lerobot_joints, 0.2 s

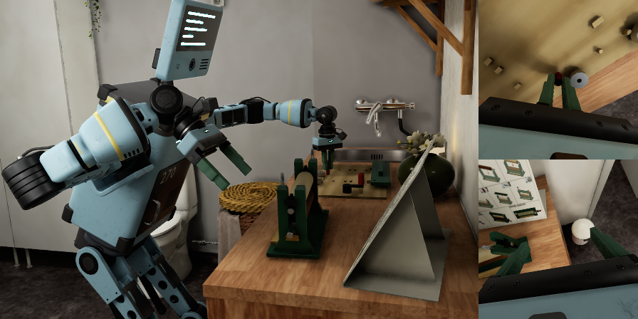R joints 144 91 -89 126 -102 79 41, 464 -442 1140, 70 -6 -71, -8 -100 0, 110. L joints 121 68 -99 77 -87 86 -43, 524 529 929, 0 -1 -100, -78 -62 0, 15. Torso joints 414. Base. Camera 779 -1350 1381, -31 93 -21, 95 30 -6
{"right_j1.pos": 143.6, "right_j2.pos": 90.7, "right_j3.pos": -88.7, "right_j4.pos": 126.3, "right_j5.pos": -101.8, "right_j6.pos": 79.3, "right_j7.pos": 40.5, "right_grip.pos": 100, "left_j1.pos": 121.1, "left_j2.pos": 67.6, "left_j3.pos": -99.1, "left_j4.pos": 76.6, "left_j5.pos": -86.6, "left_j6.pos": 86.0, "left_j7.pos": -42.8, "left_grip.pos": 13, "t1.pos": 413.8, "forward.pos": 0.0, "left.pos": 0.0, "turn_left.pos": 0.0}

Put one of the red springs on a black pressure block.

{"right_j1.pos": 143.6, "right_j2.pos": 90.7, "right_j3.pos": -88.7, "right_j4.pos": 126.4, "right_j5.pos": -101.8, "right_j6.pos": 79.3, "right_j7.pos": 40.5, "right_grip.pos": 100, "left_j1.pos": 122.8, "left_j2.pos": 67.7, "left_j3.pos": -98.1, "left_j4.pos": 77.0, "left_j5.pos": -86.6, "left_j6.pos": 88.7, "left_j7.pos": -42.5, "left_grip.pos": 12, "t1.pos": 413.8, "forward.pos": 0.0, "left.pos": 0.0, "turn_left.pos": 0.0}
